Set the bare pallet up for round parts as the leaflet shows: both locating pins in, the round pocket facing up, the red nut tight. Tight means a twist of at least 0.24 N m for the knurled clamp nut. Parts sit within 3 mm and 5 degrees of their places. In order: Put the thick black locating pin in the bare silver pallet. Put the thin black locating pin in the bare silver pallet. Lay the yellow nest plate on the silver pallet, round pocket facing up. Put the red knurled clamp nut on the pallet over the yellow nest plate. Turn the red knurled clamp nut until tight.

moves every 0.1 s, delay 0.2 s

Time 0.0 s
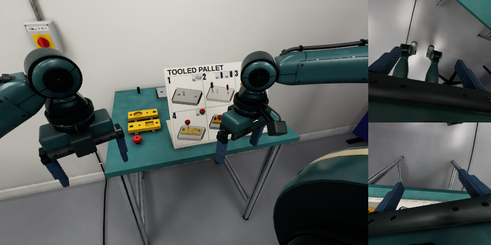C537 R541588333501600500415501447110e610521307 L458580313500600500585500553110e408554264 E468537

hold
R496499500500499500500
R490497500500497500500
R479494499500495500500
R467490499500492500500
R459488498500489500500
R456488498499488501500
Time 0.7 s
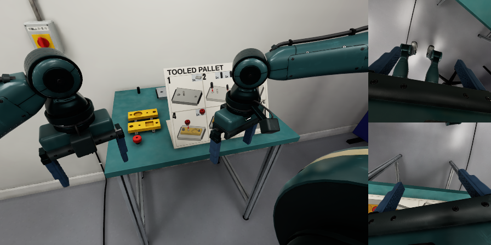C537 R534586333501600500418501443110e605515310 L458580313500600500585500553110e408554264 E468537

R463490498499490501500
R474493499500493501500
R486496500
R494498500500499501500
hold
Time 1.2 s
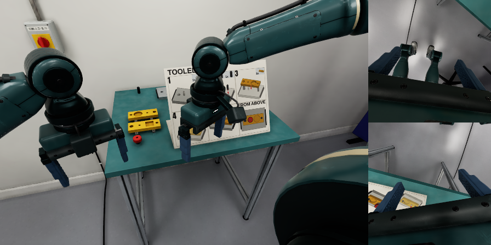C537 R517581332501600500428501430110e586501317 L458580313500600500585500553110e408554264 E468537

hold
hold
R501498500 L500498500
R501492500e500491500 L500492500e500492500
R500484500e499482500 L500483500e500483500
R499476500e499477500 L500476500e500477500
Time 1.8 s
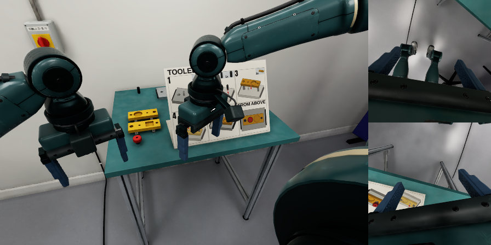C537 R516580332500600500429500430110e585500317 L458580313500600500585500553110e408554264 E468537

R500472500e501477498 L500473500e500475501
R500474501e501478499 L500475500e500476501
R500478500e500478500 L500477500e500478500
R500480500e499478501 L500479500e500479500
R500478500e500477500 L500478500e500478500
